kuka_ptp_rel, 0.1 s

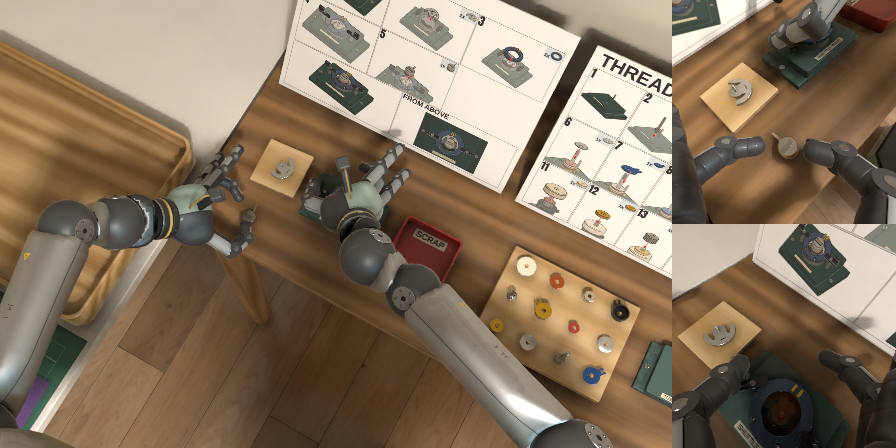R joints 46 -16 -73 59 -7 -49 138, 605 322 59, 62 45 -64, 64 -76 9, 63, tips 0 -41 145, 23 101 131, 0 39 147, -23 101 131. L joints -18 59 15 95 -56 9 113, 499 437 43, 56 -50 -66, -76 -62 -17, 30, tips 0 25 129, 23 -94 136, 0 -23 130, -23 -98 133. Torso joints 745. Camera 158 120 1271, 29 14 -95, 40 -91 -1

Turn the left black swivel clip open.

R: PTP_REL {A1 -0.20, A2 0.38, A3 -0.09, A4 0.76, A5 0.06, A6 -0.34, A7 0.01}
R: GRIP(63.3)
L: PTP_REL {A1 4.43, A2 2.47, A3 -3.80, A4 -2.61, A5 -1.75, A6 3.50, A7 -0.43}
L: GRIP(24.4)
L: SET_thumb({thumb_x 0.0, thumb_y -3.0, thumb_z -0.1})
L: SET_index({index_x 0.0, index_y -2.7, index_z -2.7})
L: SET_middle({middle_x 0.0, middle_y 3.3, middle_z -0.4})
